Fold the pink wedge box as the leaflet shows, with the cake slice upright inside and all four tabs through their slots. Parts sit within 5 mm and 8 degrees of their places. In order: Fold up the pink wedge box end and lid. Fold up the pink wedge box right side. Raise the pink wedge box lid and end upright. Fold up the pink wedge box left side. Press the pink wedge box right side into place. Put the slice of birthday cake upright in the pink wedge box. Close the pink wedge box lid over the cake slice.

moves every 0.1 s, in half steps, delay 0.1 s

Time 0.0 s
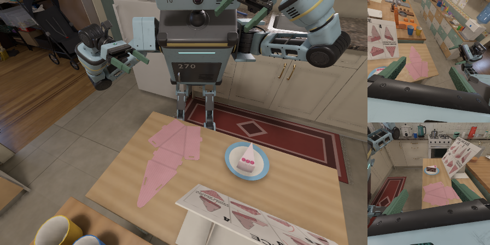C548 R454580397583536456462477410110e379628448 L532543393428548451438487578110e623571399

hold
B498503495
B494510484
B488518470
B485524461
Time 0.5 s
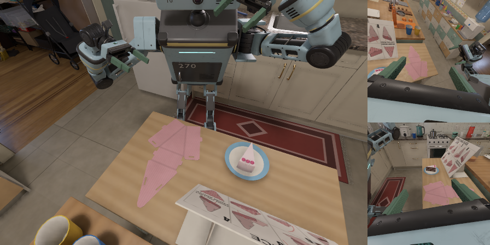C548 R453581401581535454459477411110e380628452 L531543393426549453441487580110e623571398

B484525459
B487521466
B492513478
hold
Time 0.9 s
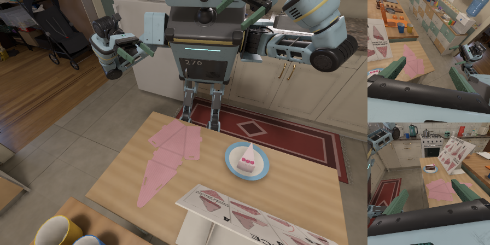C548 R456580414575536445450477417110e388628473 L532543398421548462450487586110e623571391

hold
hold
hold
hold
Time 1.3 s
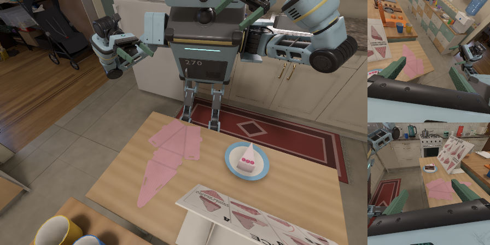C548 R455580414575536444449477417110e389628475 L531543398421548462451487586110e622571390

hold
hold
R505508481511512513500 L495516478495488495500
R510514461520524526500 L494532459493476488497
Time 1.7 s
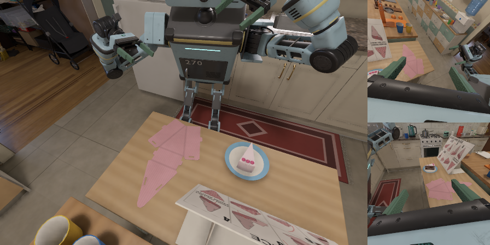C548 R455581413574537444449478417110e389628475 L531544397422548461450488585110e622571390

R507516456521528530500e471404466 L493536453490474489500
R503516455522528528500e493428436 L493534455490476491500
R503516455522528526500e510442418 L493534455492476492500
R506520450524532529500 L493536453489476495497
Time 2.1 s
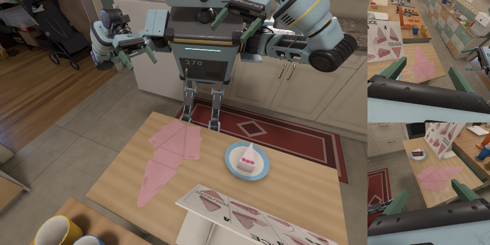C548 R457584404551561439437479426110e383609467 L529551387435551444433498575107e621570390

R507528438527542534500 L491544444486478499500
R507532430530548536500 L489550435485480502497
R509536424529550534500 L486554433485484511500
R510540420527552532500e569442408 L484554432482490520496
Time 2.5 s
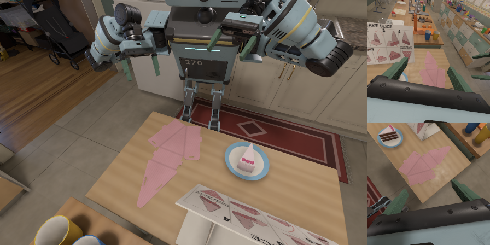C548 R458590390514581444421475444110e392597443 L527561374445544429422504563101e619574388

R510544420523550524500e557430436 L484554432482498529500
R508544419518548519500e552436451 L484554434482508537496
R507546421512542511500 L483552438483516543500
R509548424507536506500e546454466 L486552443486524548494
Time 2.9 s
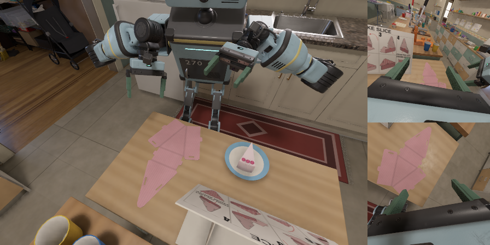C548 R460599372481589459409468472110e406583427 L523573359437521425423493563093e625593389

R507548430501530502500e536446480 L489548452492532548500
R506544435496526499500e532474481 L495546462499536543500e532584551
R508542442495520495500 L498542467503534538492e514572541
R506532458495512495500 L500532477504526524500e511532523
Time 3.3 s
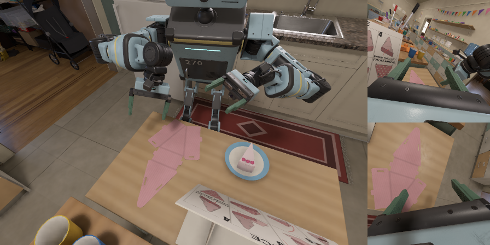C548 R461609357471589465406467493110e415576421 L520584349419495442446473579081e633614399

R504520474495506495500 L501518488506516510500
R502514484495504495500 L501512494508514502500
R502514484495504497500 L503514495508514500500
R502514482497504497500 L502514492508512500500
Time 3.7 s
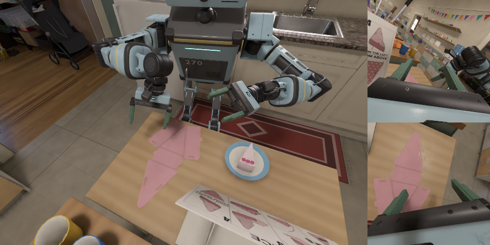C548 R462613351473589464405470499110e418578419 L520588346412491454459465585079e636615402

R502514482497506497500 L500516494508512500500
R502514482497506497500 L501514494508512500500
R502512482497504497500 L501514496506514501500
R502512482495504497500 L504514493506514500495
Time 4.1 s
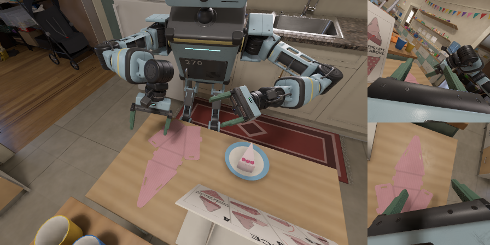C548 R463616347473589463404472504110e420580418 L521591344408493462468460586079e639604401

R502516482495504497500 L506516493510512494500
R502520478493506496500 L505516495512510486500
R502520476491506496500 L505518497513512483500
R504520476491506496500 L505518497513512483500
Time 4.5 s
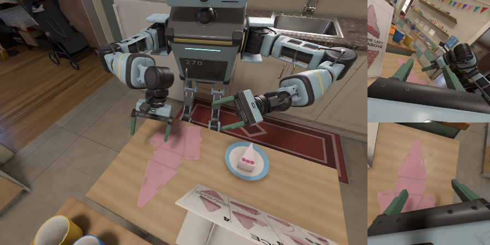C548 R463620342474588459403476509110e421582417 L521594343405500470473455585074e639586399

R504520476491506494500 L504520499513512483500
R504518474491504494500 L504520499513512483500e478444497
R502524468487506493500 L504522499514514477495e472440497
R504542452480510489500 L506532500520520462500e448418493
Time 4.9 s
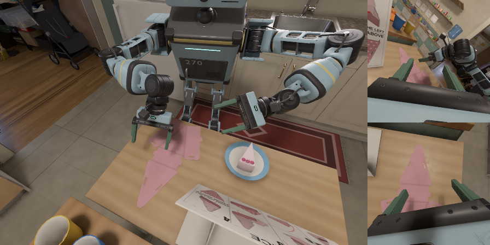C548 R464624336476586454403481514110e422586416 L522598343403515480475451583074e635570399

R505554437473514485500 L511538497525524449492e428410490
R506562429471520484500 L516546496526524438500e415424485
R506566429474524487500 L518550494526524437496e409454475
R505556446484524492500 L515548491523520448500e423488470
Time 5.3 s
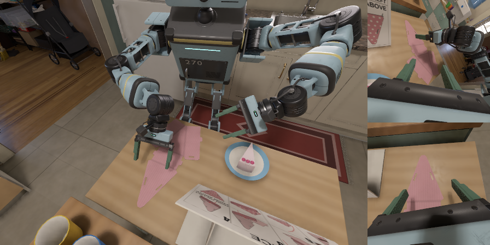C548 R465636322479579442404496529110e426594414 L525607342415553502469447579060e621553396

R503542464495522497500 L509542490517514465500e441510471
R503520480498514500500 L503526495509506482500e469510484
L500508500503502495500
hold
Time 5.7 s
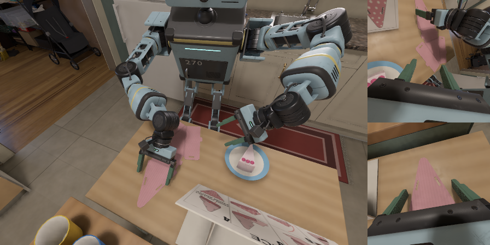C548 R466644315473577442409500542110e436600410 L527614340430569516464446576060e609553391

hold
hold
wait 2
R500500500
R500504498
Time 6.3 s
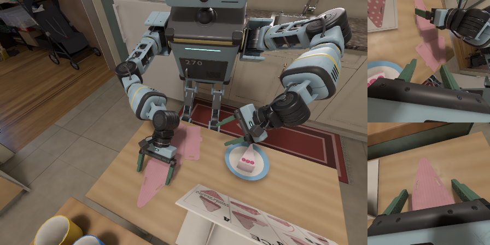C548 R466643315473576441409500541110e436600410 L527614341429569516464446576060e608553391

R501506496
R503506497
R501504496
R501506494
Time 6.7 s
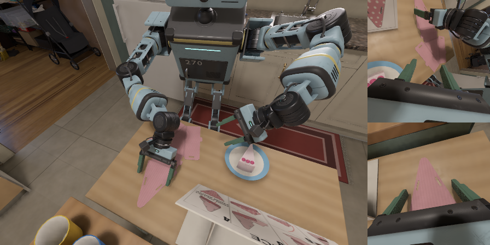C548 R466644314473576441409500541110e437600410 L527614341429569516464446576060e608553391

R501506494
R500508498
R500510500
R500510500
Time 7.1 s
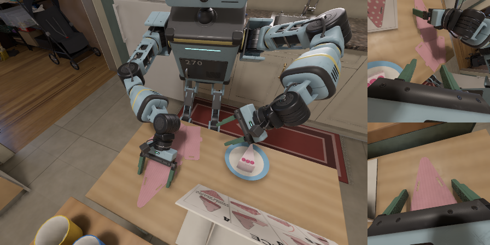C548 R466646314473576441409500541110e438601410 L527614341429569516464446576060e609553391

R500510500
R500510500
R500500500
hold
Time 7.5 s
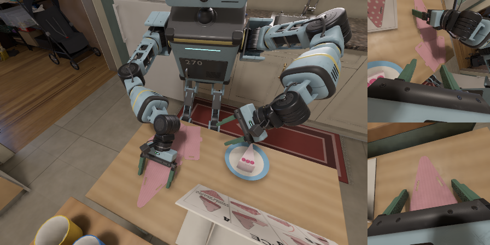C548 R466647314473576441409500542110e438602410 L527614341429569516464446576060e609553391

hold
hold
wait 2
R503502505
R506504510500502498500
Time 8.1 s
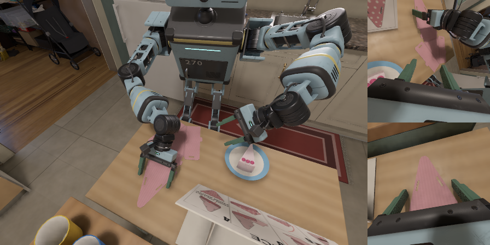C548 R466647314473576441409500541110e438601410 L527614341429569516464446576060e609553391

R508504518
R512504526502500500500
R516504535
R520504542
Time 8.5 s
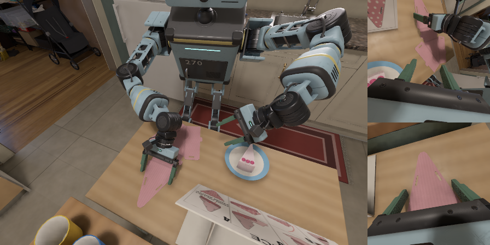C548 R468647318473576441410501543110e436602411 L527614340429569516464446576060e609553391

R523504547
R521502547
R521502547
R520502542
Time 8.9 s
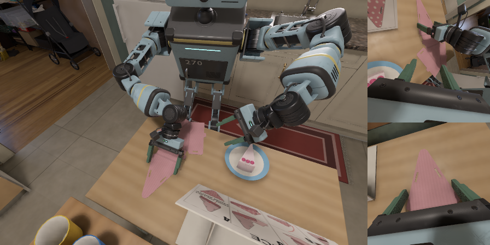C548 R473647327473576441410501543110e432603412 L527614341429569516464446576060e609553391

R516502535
R511500523
R501492502
R495482486502498500497 L498500500
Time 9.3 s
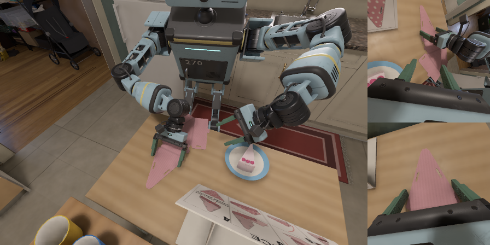C548 R476647334473577442409500542110e430603413 L527614341429569516464446576060e609553391

R500466494500490502500 L488506499e496510493
R509458515499480504487 L476514496e493522488
R524466545501460504500 L466520496e486528482
R539478568500440508489 L458522496e480530481
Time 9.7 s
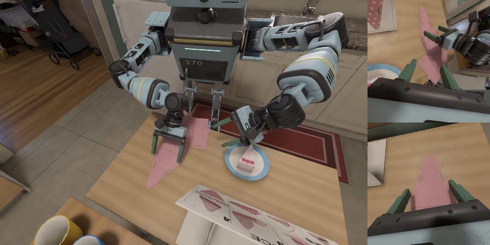C548 R477640335478576439405498531097e427600414 L523616340429569516464446576060e608556390

R542486579499430510500 L454524495e476530482
R543490583502430509490 L454526493e475532483
R545490582502430509500 L454522495e473532483
R545492584501430511490 L456524495e471530484
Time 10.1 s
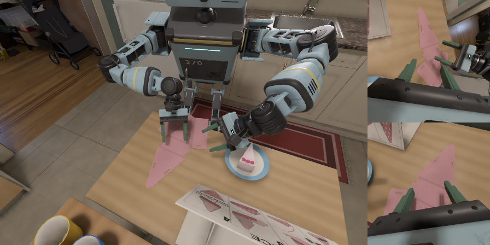C548 R486637353505576435402490480076e415597421 L513621339429569516464446576060e602562385

R544500585501430511500 L456524495e465526485
R544510587502428509490e466488527 L454524493
R544516587502428509500e474490522 L454524493
R541518584500432508495e483494516 L456522495
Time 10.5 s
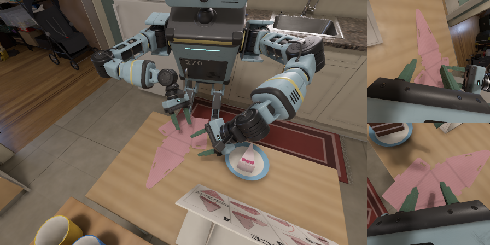C548 R496638372531578445428482433055e406594427 L503626337429569516464446576060e595568382

R534518570500444506500e487496511 L466518496
R524514551501460504500 L476514496
R512506528501478502500 L488506499
hold
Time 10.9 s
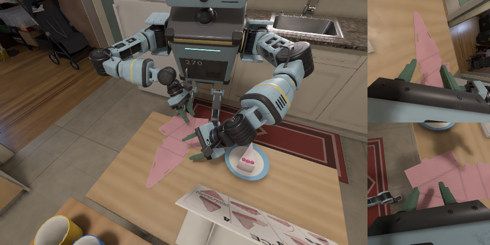C548 R502641386545580460458479412050e404593429 L496630336429569516464446576060e587572381

R500500500 L500502500
hold
L500500500
hold
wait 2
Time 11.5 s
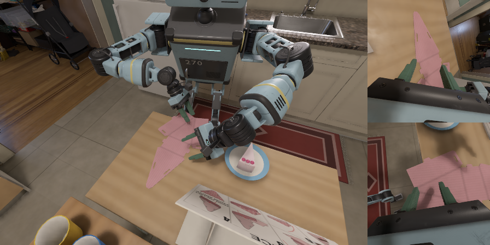C548 R502641386545580461459479411050e403593429 L496630337429569516464446576060e587572381

R508510494500508500500 L495500497498504500500
R514520487499514498500 L489500495499506498500
R511522490 L489500495500506498500
R501518494 L491500496500506498500
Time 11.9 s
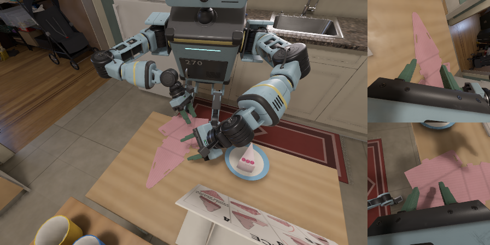C548 R504644384544579458454480414050e405595428 L495630336431570518466447577060e584573381

R499516498 L495500497
R499514498
R499508498
R500504500
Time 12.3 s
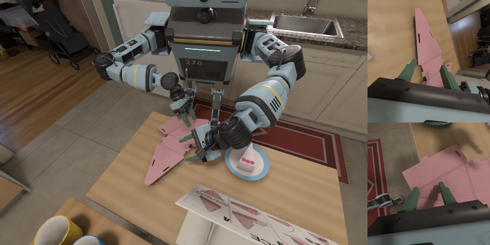C548 R504647383544579457453480414050e406598428 L494630335431570519467447578060e582574380

hold
hold
hold
R500504500
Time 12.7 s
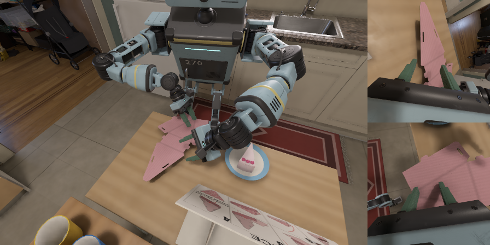C548 R504647383544579457453480414050e406598428 L494630335431570519467447578060e582574380

R498506500
hold
hold
R499506498 L487518501500498500500
R499508498 L476536504502496500500
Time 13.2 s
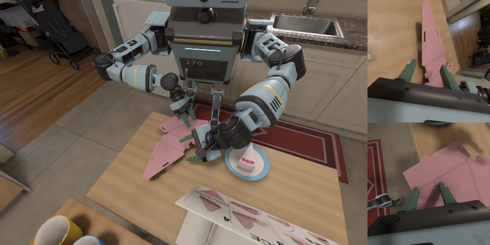C548 R504648383544579457453479414050e406598428 L494630335431570519467447578060e582574380

L465544510
L462538513500502500495
L474508522491512504500
L494476525480520507497
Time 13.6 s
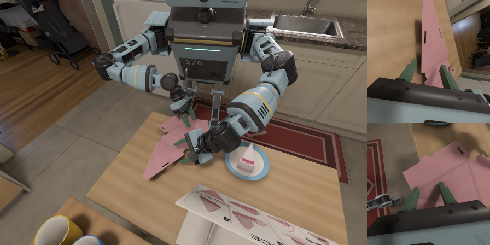C548 R504648383544579457453480414050e406599428 L487638337431570519467446577055e576579380

L506466524476524506500
L509472523476526506497
L511478521475528508500
L513482524475526508497
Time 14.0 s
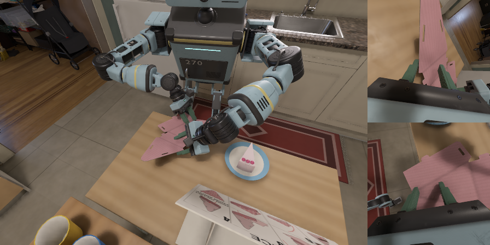C548 R504648383544579457453479414050e406599428 L487632343431570519483460590050e582574380

L512482526476526506500
L512484528476526506495
L511490530476526506500
L511496530476526506494e524488504
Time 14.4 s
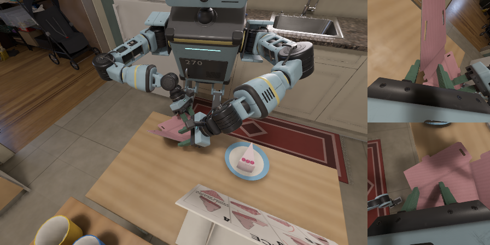C548 R504648383544579457453479414050e406599428 L490628348431570518504478597042e589571381

L511498530476526506500
L511502530478528507492
L507508531477528509500
L507512531475526508491
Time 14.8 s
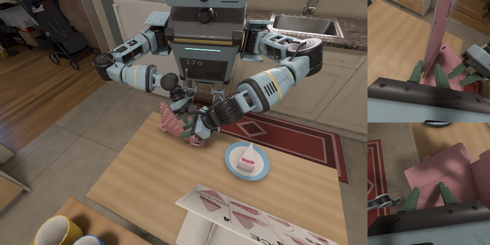C548 R504648383544579457453479414050e406599428 L492628355431570519524498597029e595570382

R498508500 L507514531476526506500
L506512526478524507480
L500508508486514505500
L494500490496504501500
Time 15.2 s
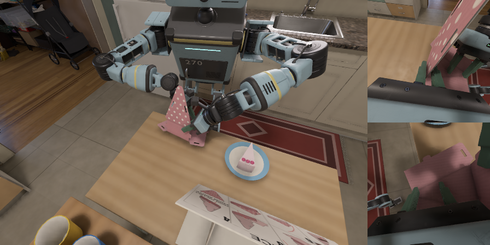C548 R504648383544579457453479414050e406599428 L494630362431570519542517589006e599572382

hold
L493500496
hold
hold
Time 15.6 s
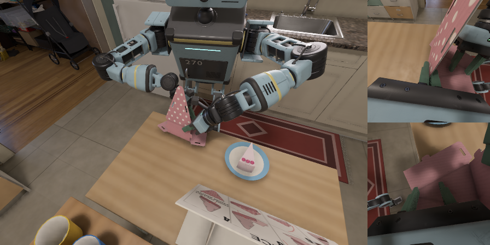C548 R504648384544579458454480414050e405598428 L494630361432570520545520587002e598572382

R486496507
R471482515500502500500
R459466523e463472534
R448460526500504498495e455466546 L499498498
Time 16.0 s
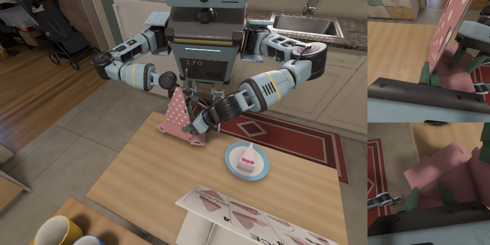C548 R501646385544579457453480414050e403597430 L493630361431570519544519588001e598572382

R438466526503506497500 L503492486502500499500
R433474520503508495493 L504486474505500497500
R429480513504512493500 L508480461509500496500
R427484504504514491494 L510476453510500494500
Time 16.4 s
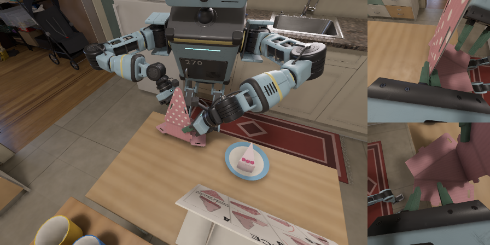C548 R488639391544579457449482416041e392592443 L494629358432570520544517588001e597573382

R432494485505516489500 L511476449510500494500
R439502464505518487494e481496543 L511478449512500495500e462502497
R452510447507518487500 L511480447512500495500
R463514435507516487496 L511482447510500494500
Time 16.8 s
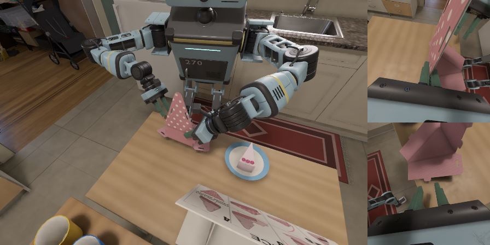C548 R473637388545576454438490422029e384592457 L496623347435571527545508589001e591574381

R474520430505516489500 L509488457510500494500
R484524434504514491500 L505490470
R500526452503510495500 L503496486502500499500
R511524472
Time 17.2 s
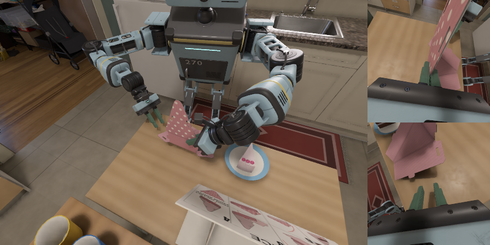C548 R467641373547575452429500430025e386594453 L498620338437571532545500589001e581577380

R510514486
hold
hold
hold
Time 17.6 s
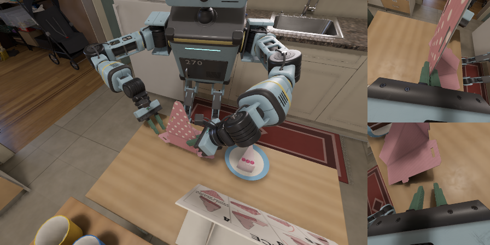C548 R468644369546575452427501431025e388596450 L498620337437571532545500589001e580577380

hold
R512510486 L500500498
R526518471e521506464 L500498498499500498500
R534514463e528504455
R532502465e527500459 L500502498
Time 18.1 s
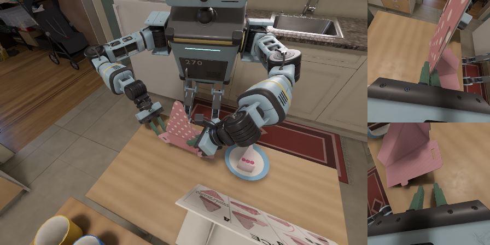C548 R471646366546575452427501431025e390597446 L498620337438572532545500589001e580577380

R520498478 L502520500
R509496490 L500538502
R503494497 L500550500
R503494497 L499552504
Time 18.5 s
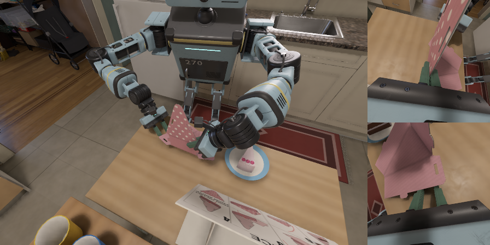C548 R476646361546575452427501431025e394597440 L498624337438572531545500589001e580579380

R503494495 L499544504
R506492493 L500534502
R509488490 L500522500
R514484485 L500514500
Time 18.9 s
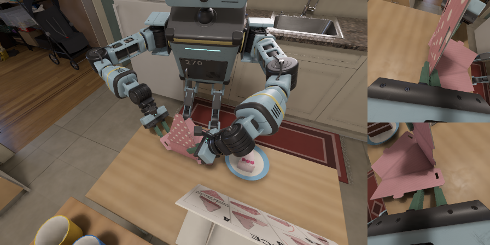C548 R476645360546575452427500431025e395596439 L498633337438572531545500589001e580584379

R517482482 L500506500
R520482478
R522486477
R522492477
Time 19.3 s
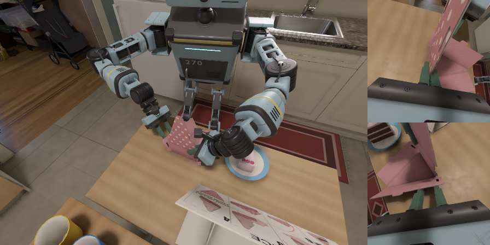C548 R480641356546575452427500431025e398595435 L498635337438572531545500589001e580585379

R520496478
R517498482
R511500488
hold
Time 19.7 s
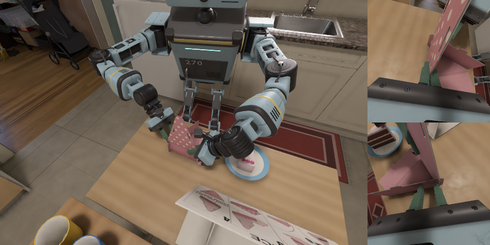C548 R484640352546575452427501431025e402595431 L499635337438572531545500589001e580585379

hold
hold
R493498519 L495504505
R487496544498502500508
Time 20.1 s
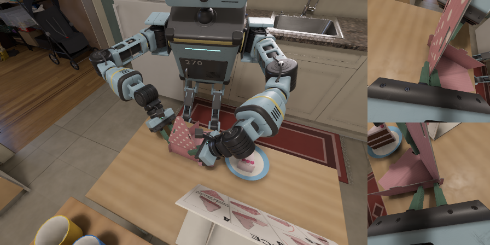C548 R485640352546575452427500431025e403595430 L499635336438572531545500589001e580585379

R488498565498510500500e466492537 L500496500500496500500
R498502574496518499522 L504484499500488500500
R516504568496530501500 L510476501498484500500
R528506561494538500516 L512474501498482500500e542464504
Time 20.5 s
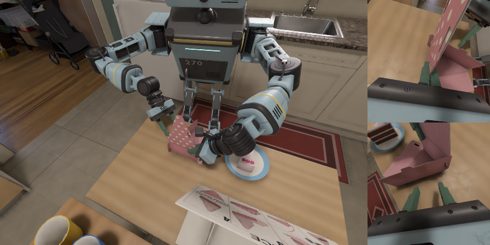C548 R483640366541573446421499439048e396595437 L499633337436572528540500592001e583583379

R527506558492542498500 L513474499500478500500e542462506
R520506559492542498516 L513474499500476500500e543464509
R513506563494540499500 L512476501500476500500e541466510
R509506562494540499512 L512476501500476500500
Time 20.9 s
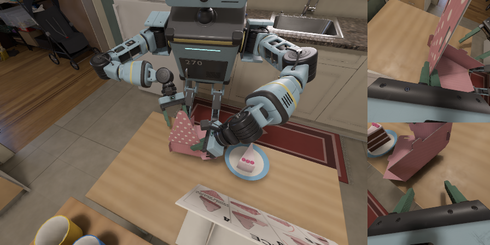C548 R488641379523569432406498466078e399601435 L502627337432572516524500597001e592576380

R520510544494538499500 L514486501500478500500
R535514523494534499506 L512494503500478500500
R548518498496528499500e587526442 L510500502500480500500
R552518474496520499500e580498446 L510500502500484500500
